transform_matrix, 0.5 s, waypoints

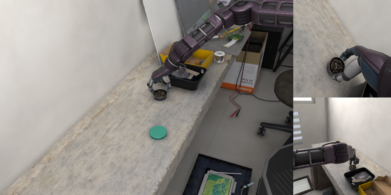R 591 -430 635, 0 0 -100, 94 -34 0, 53, tips 13 6 105, 20 72 105, 5 72 105, -8 34 53, -18 33 48. Camera 843 416 1253, -18 -79 -59, -96 28 -9
matrix: 0.340 0.941 0.002 0.591 0.941 -0.340 0.000 -0.430 0.001 0.002 -1.000 0.635; gripper: 0.053; thumb: 0.013 0.006 0.105; index: 0.020 0.072 0.105; middle: 0.005 0.072 0.105; ring: -0.008 0.034 0.053; little: -0.018 0.033 0.048

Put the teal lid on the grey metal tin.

matrix: 0.340 0.941 0.002 0.604 0.941 -0.340 0.000 -0.396 0.001 0.002 -1.000 0.657; gripper: 0.075; thumb: 0.013 -0.005 0.105; index: 0.020 0.083 0.105; middle: 0.005 0.083 0.105; ring: -0.008 0.034 0.055; little: -0.017 0.033 0.049
